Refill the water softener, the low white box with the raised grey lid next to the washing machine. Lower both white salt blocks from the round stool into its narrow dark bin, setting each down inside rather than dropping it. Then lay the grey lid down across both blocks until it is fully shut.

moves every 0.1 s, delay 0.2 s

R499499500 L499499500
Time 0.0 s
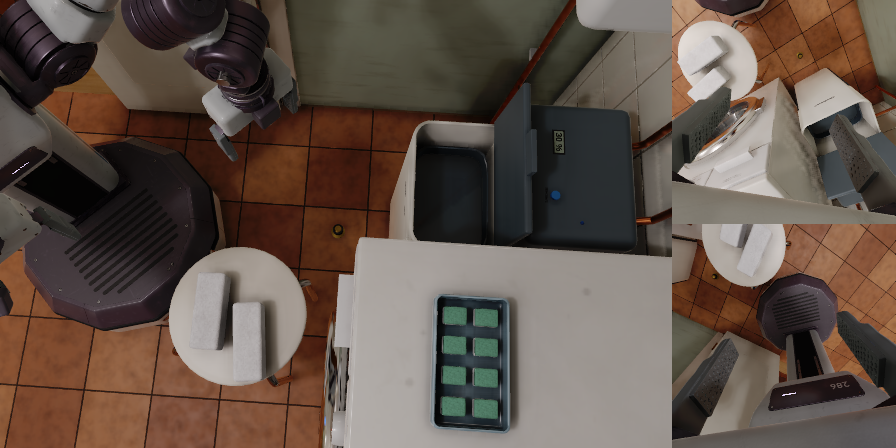C577 R399686283500600500425500434104e341601253 L471697334500600500575500566104e459623392

hold
L499499499500502499500
L500500497500506499500
L501501494500510499500
R498500500 L502501492500513498500
L504501489500517497500
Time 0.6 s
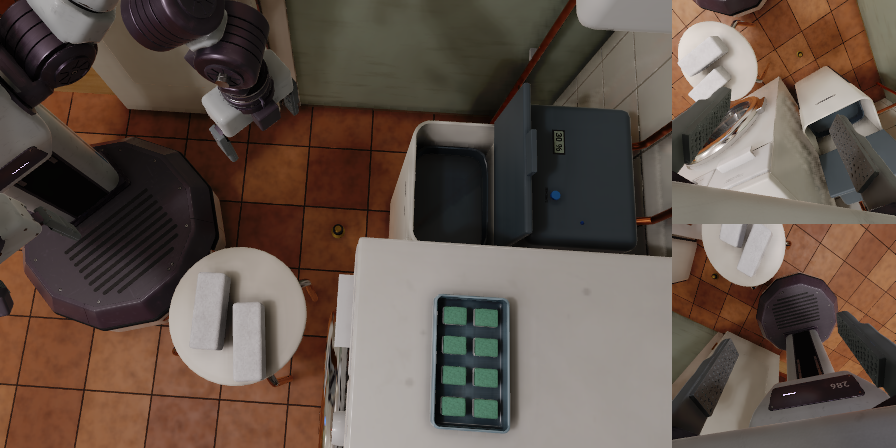C577 R399686283500600500425500434104e342601253 L471697333500600500578499563104e459623392

L504503487500521497500
L504504485500524497500e507502488
L505504482499527496500e508503486
L505505479500530496500e508502484
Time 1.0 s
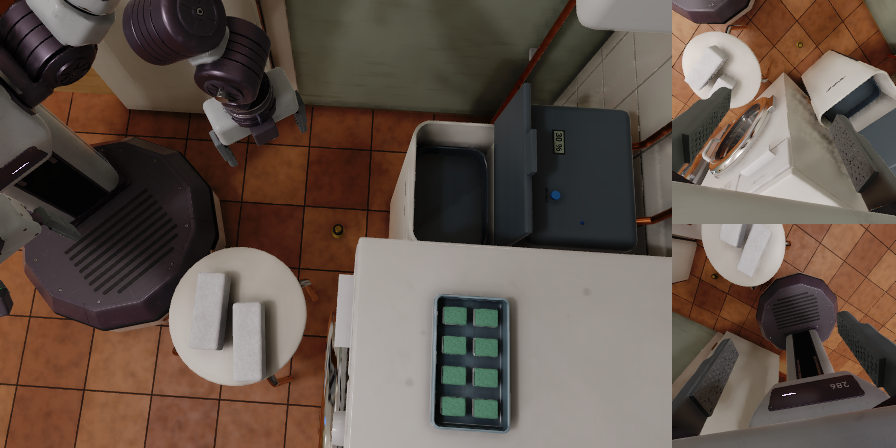C577 R399687282500600500425500434104e342601253 L473699328504600500591497542104e460622388

L504507477500533495500e507502482
L504508474500536495500e508503481
L503509472501538495500e509504479
L502510471501540494500e509505478
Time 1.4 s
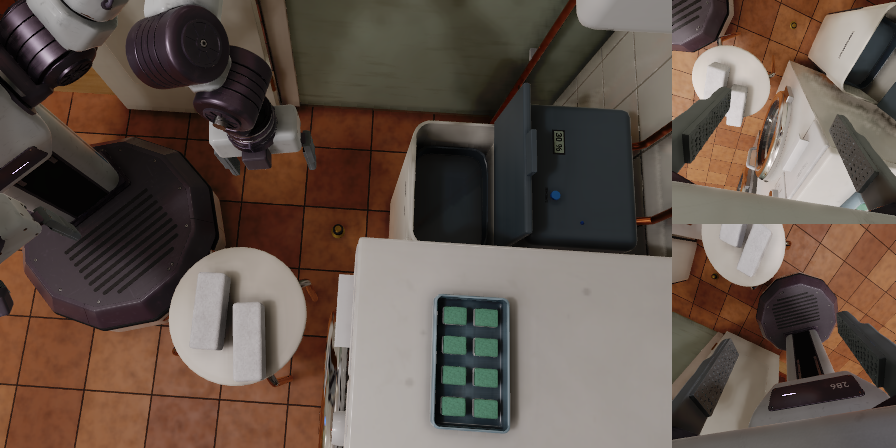C577 R399687282500600500425500434104e342601253 L476702320509600498600491499104e463623381

L501511468501542494500e509506478
L499511467501544494500e509507477
L497513466501544494500e509509477
L495514464500545493500e510511476
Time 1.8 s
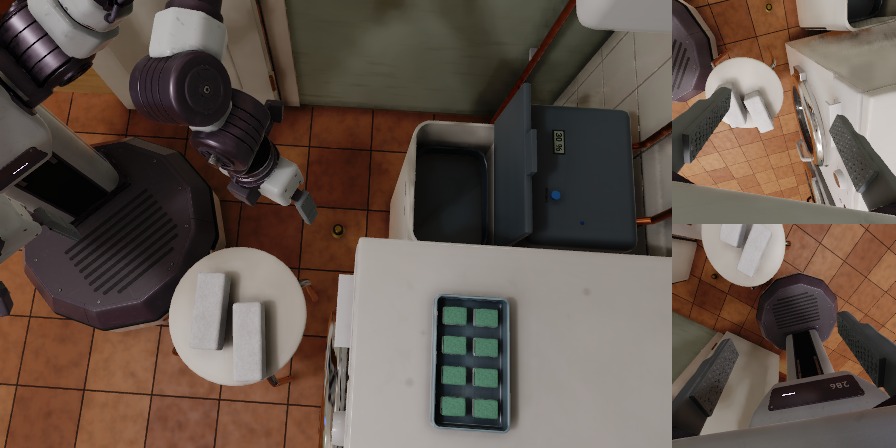C577 R399687282500600500425500434104e342601253 L478706307513599493581485443104e467624371

L493515463500545492500e510512476
L490515464500544492500e509513476
L488516464500543492500e509515476
L486516464499543492500e508516477
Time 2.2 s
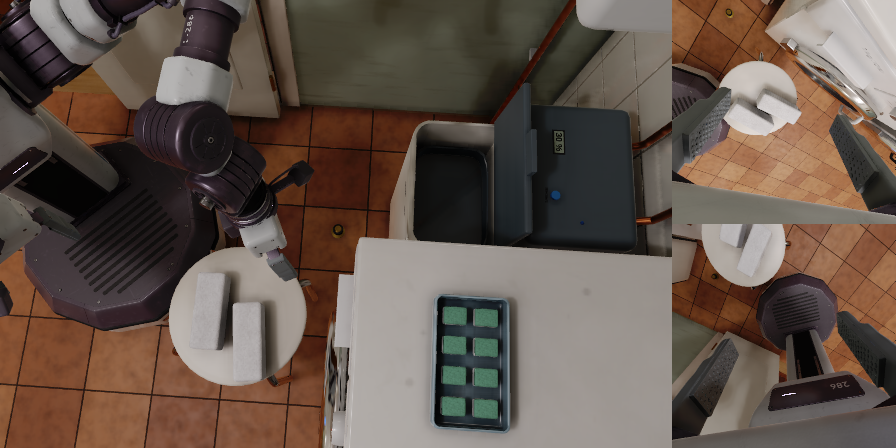C577 R399686282500600500425500434104e342601253 L476713292516598485526481405104e471628361

L485515466498541492500e508517479
L484515468498539492500e507518480
L483514469498538491500e506518480
L483514471497535491500e506519481
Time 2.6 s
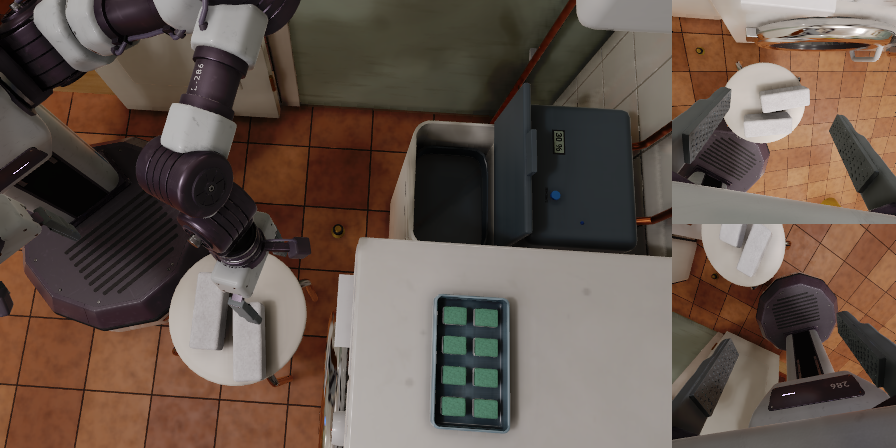C577 R399687282500600500425500434104e342601253 L471720276514596475463481409104e474635351

L482512473497532492500e506518483
L482511475497530492500e505518484
L483510478496527492500e503517486
L485509481496524493500e503515489
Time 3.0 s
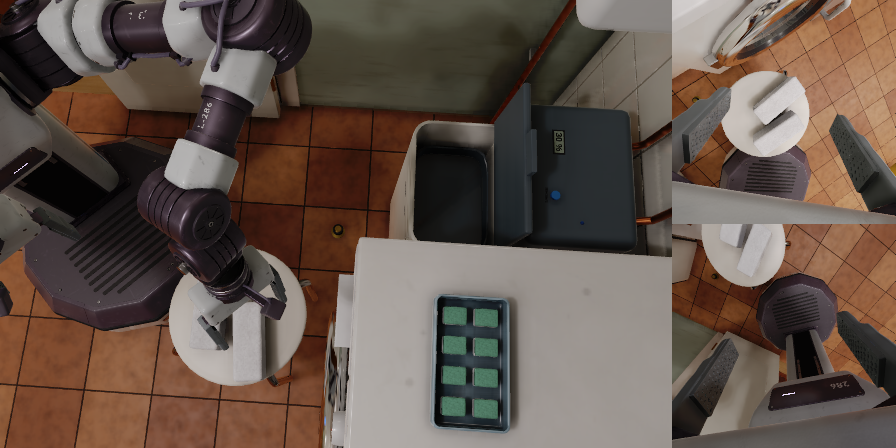C577 R399686282500600500425500434104e342601253 L465727264510593466421487441104e476642343

L486508483497521494500e502514488
L487507486497518495500e502513490
L488505488497515495500e502512492
L491503491497511496500e501510494
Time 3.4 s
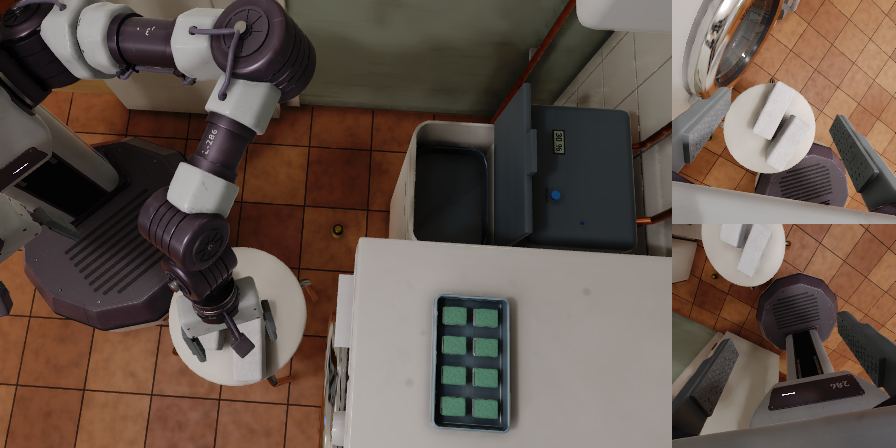C577 R399686282500600500425500434104e342601253 L459731255506591459404494474104e478648337

L493502494498508497500e500506495
L495501496499505498500e501505497
hold
hold
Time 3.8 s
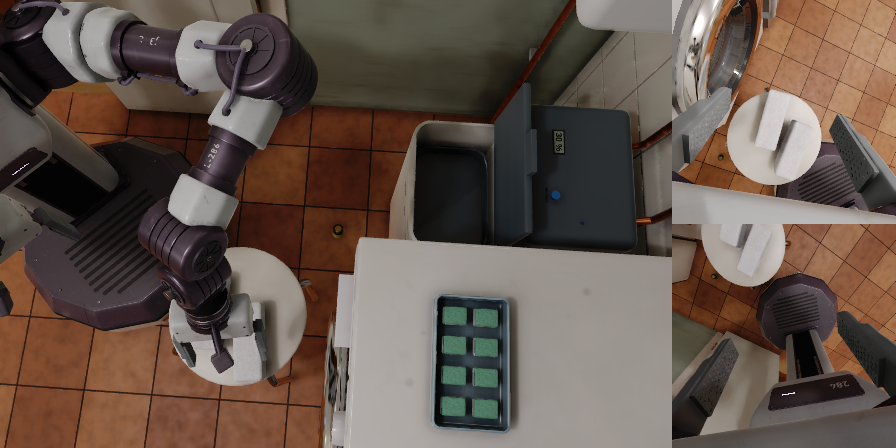C577 R399687282500600500425500434104e342601253 L455733251503589455400499491104e478652335

hold
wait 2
L499498500
L498498500
hold
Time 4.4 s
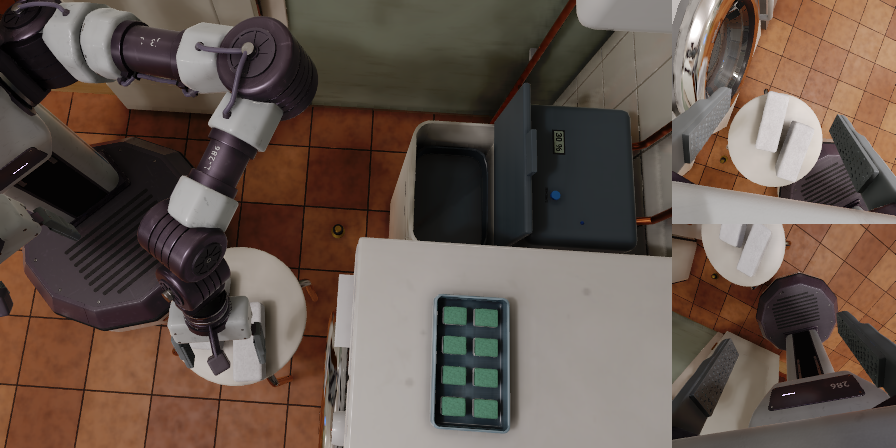C577 R399687282500600500425500434104e342601253 L455733250503589455400500494104e478652334

hold
hold
R499501501 L499500501
R499505500e501507500 L499505501e500507500
R499511500e500513500 L499511500e500514500
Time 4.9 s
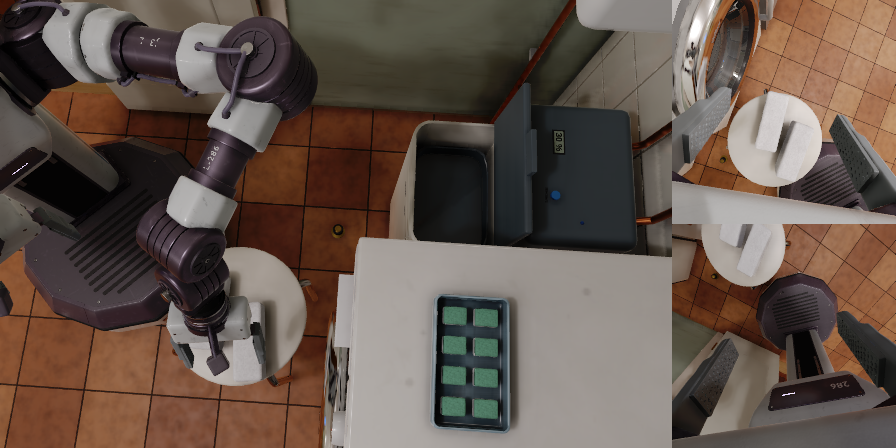C577 R399687282500600500425500434104e342601253 L454733250503589455400500494104e478652334

R499517500e500519500 L499517500e500519500
R499522500e501522498 L499521500e500522500
R498527501e503525497 L499526500e501526499
R498525501e503524497 L499525500e501526499
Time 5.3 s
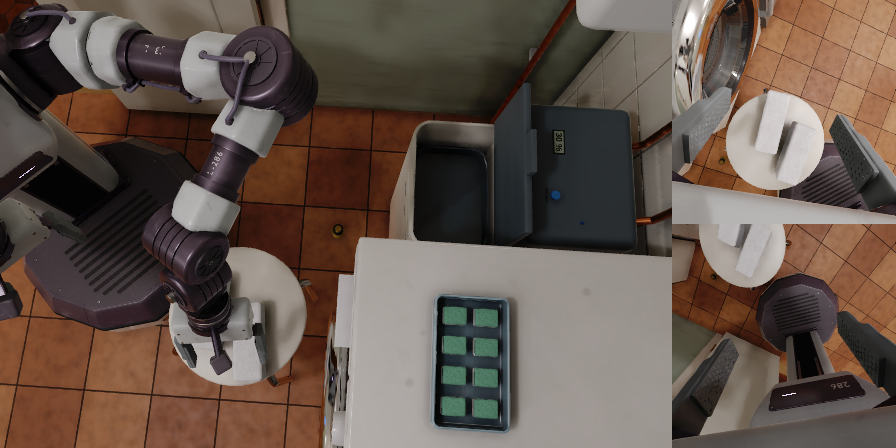C577 R399693282500600500425500434104e342605253 L454739250503589455400500494104e478657334

R499522500e502522499 L499522500e501524500
R499520500e501521499 L499519501e500522500
R499518501e500520500 L499518501e500520500
R498519500e500521499 L499519500e500521500
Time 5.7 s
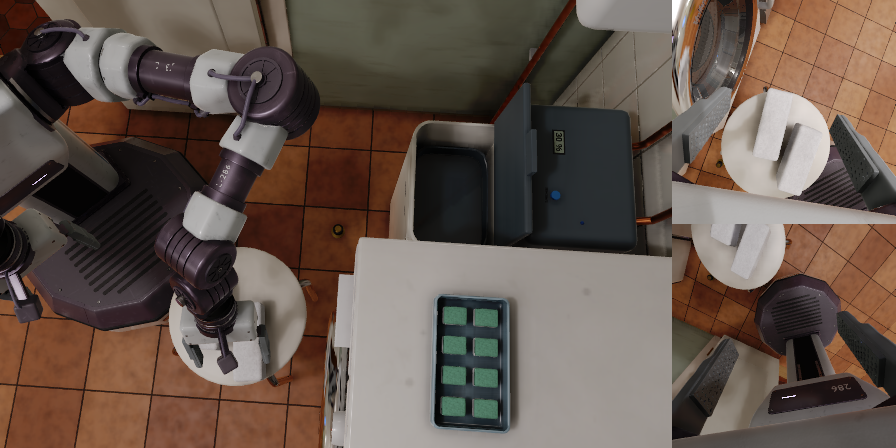C577 R399704282500600500425500434104e342615253 L454750250503589455400500494104e478667334

R499520500e501522499 L499520500e500522499
R499520500e501522499 L499520500e500522500
R499520500e501521500 L499520500e500522500
R499519500e500521500 L499519500e500521500
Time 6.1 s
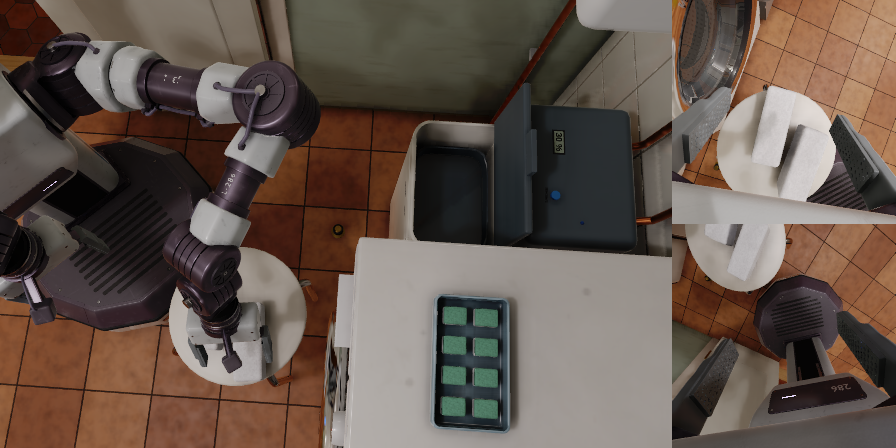C577 R399712282500600500425500434104e342624253 L454759250503589455400500494104e478676334

R499520501e501522500 L499520500e500522500
R499521501e501522499 L499520500e500522500
R499521500e501522499 L499520500e500522500
R498521500e500522499 L499520500e500522500
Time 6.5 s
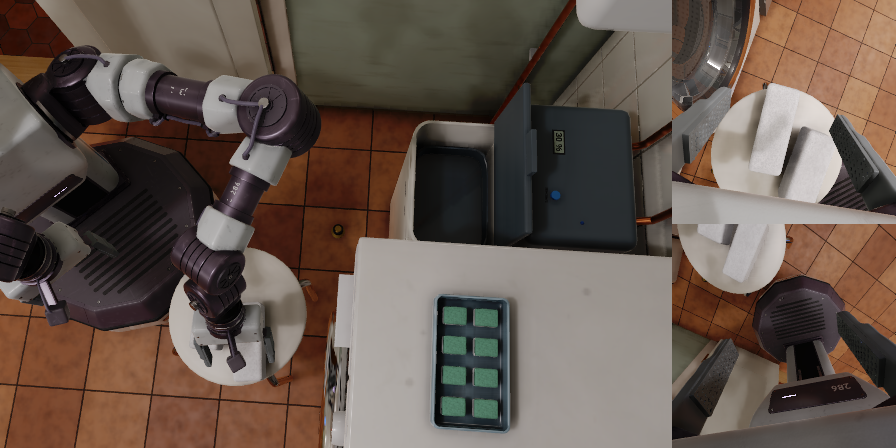C577 R399721283500600500425500434104e342633253 L454768250503589455400500494104e478685334

R498518500e499521500 L499518500e500521500
R499512500e498518502 L499512501e499517501
R499506500e499511502 L499506501e499510501
hold
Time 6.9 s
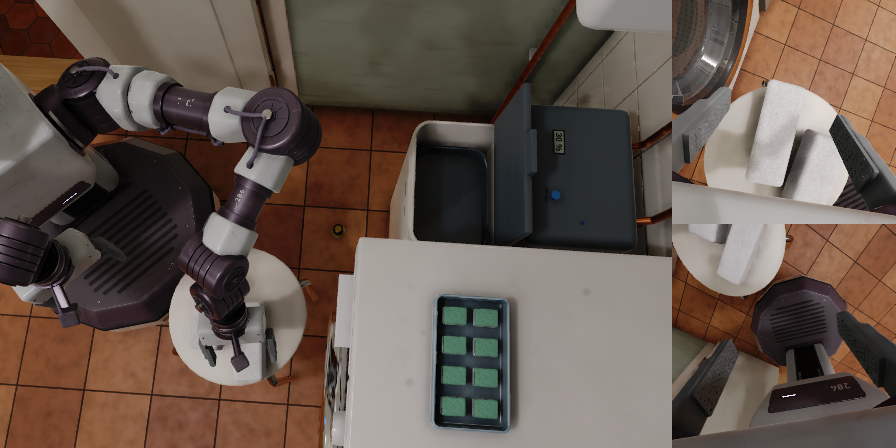C577 R399730282500600500425500434104e342643253 L454777250503589455400500494104e478694334

L499499500
hold
hold
hold
R499500501 L499504500500501500470
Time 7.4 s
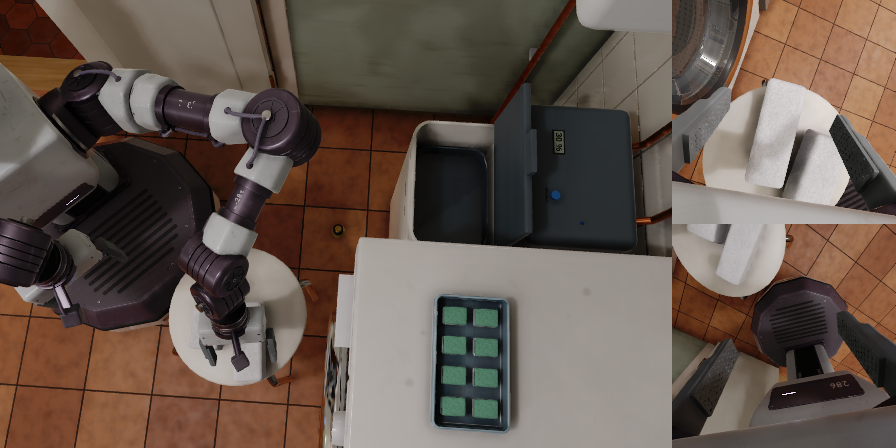C577 R399731282500600500425500434104e341645253 L454777250503589455400500494104e478696334

L498509500
L498517501
L497524502
L498530502
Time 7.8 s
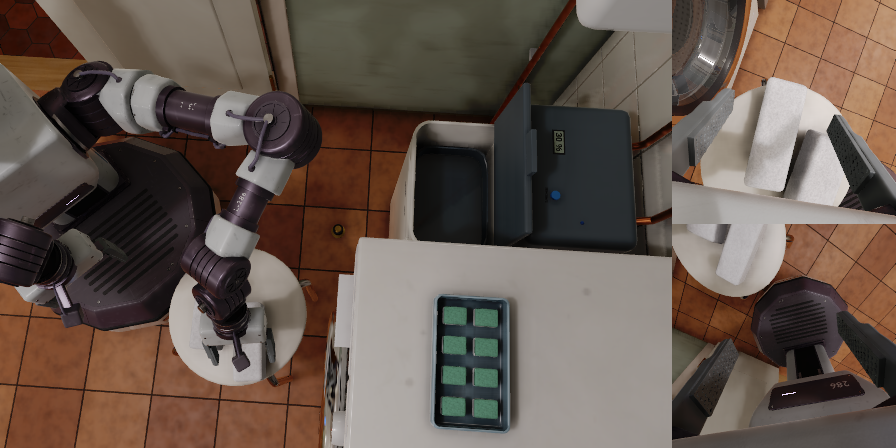C577 R399731283500600500425500434104e342645253 L454780250502589455400500495093e478698334

L498533501
L498531501
L498528501e502519496
L499521500e501514497
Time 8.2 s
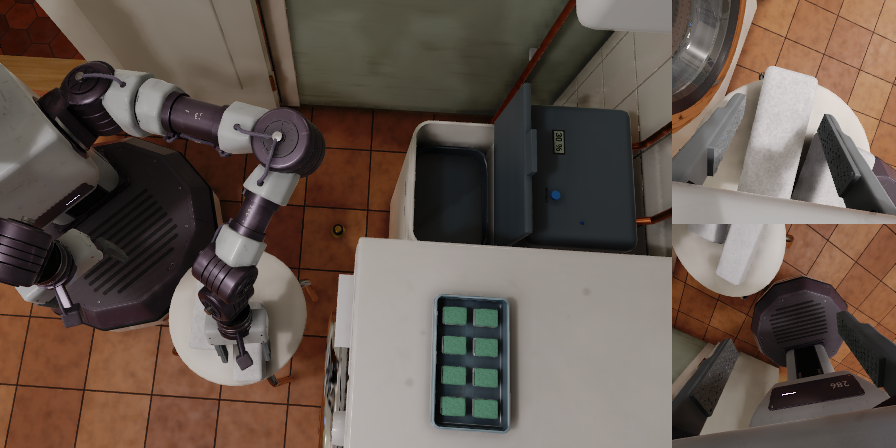C577 R399731283500600500425500434104e342645253 L453794251502589455400500495074e480706332

L499516500e501510499
R499499500 L499510500
L499504500
hold
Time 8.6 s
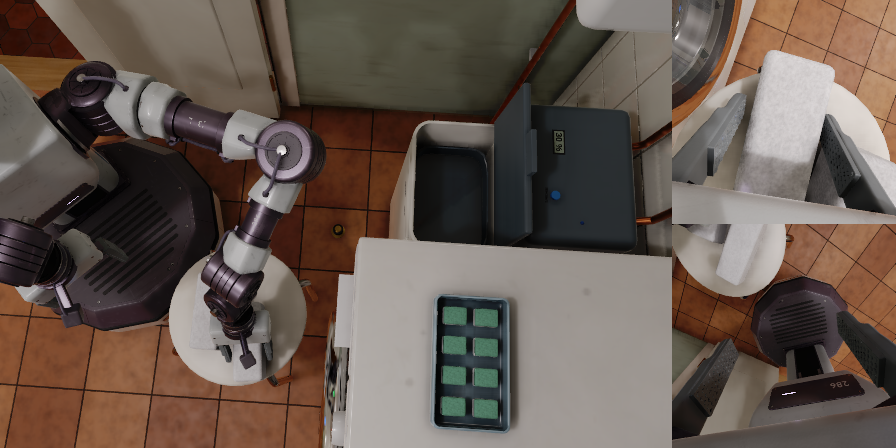C577 R399731283500600500425500434104e341645253 L453803251502589455400500495074e480712331

L500500500
hold
hold
L499499501500500500460
L499499501500500500460
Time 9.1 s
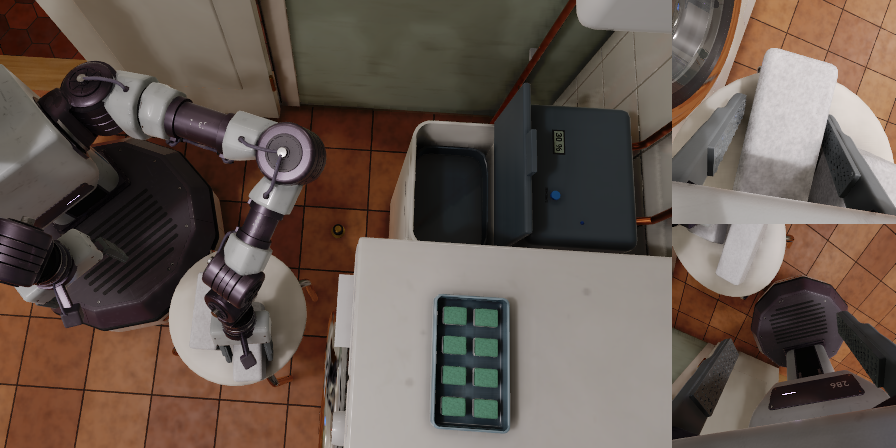C577 R399731282500600500425500434104e341645254 L453803251502589455400500495074e480713330

L499499500500500500460
L499499500500500500460
L500499500500500500460
L500499500500500500490
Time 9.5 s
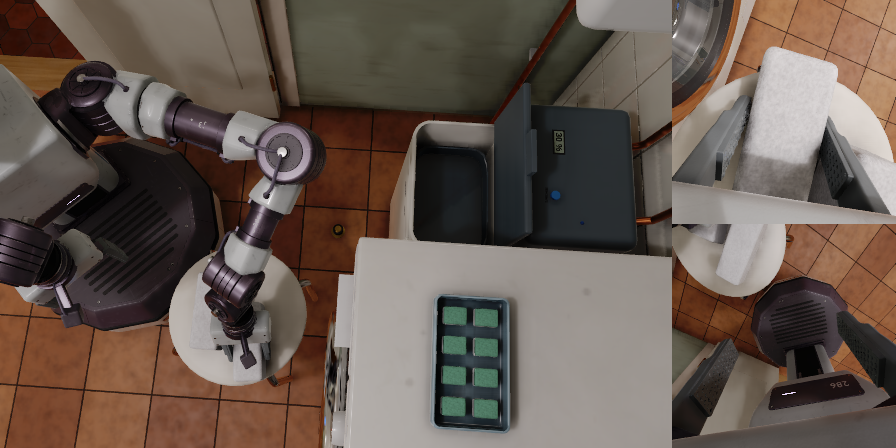C577 R399731282500600500425500434104e341645254 L453804251502589455400500495060e480713331

R498499500 L500498500500500500490
R494500496 L500495500500500500490
R487500490 L500490500
R480499484 L499479500500499500500
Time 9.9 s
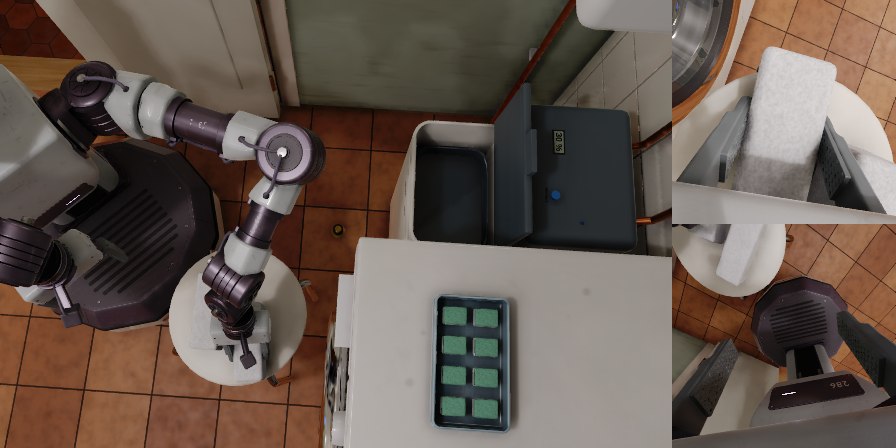C577 R399731282500600500425500434104e341645253 L453804251502589455400500495060e480713331

R475498481 L498467500500498499500
R476499483 L499455502501496499500
R482499488 L502452506502493500500
R491499494 L507456513502490500500
